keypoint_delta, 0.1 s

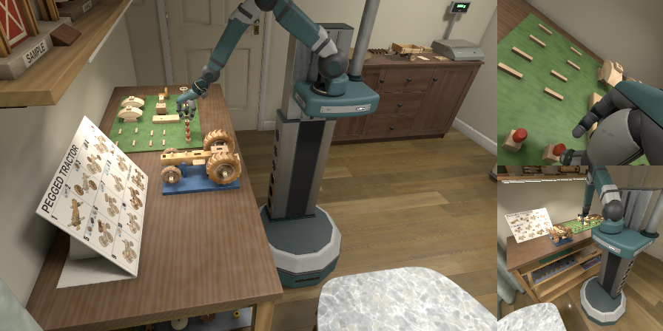R -250 645 1222, 0 100 0, -99 0 14, 9, tips 15 30 124, 15 64 125, 6 43 74. Base. Camera 1560, 3 59 80, 100 -4 0

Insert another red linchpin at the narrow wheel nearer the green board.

R501519499504499500495499501t500499500i500502500m500500500 B500500500
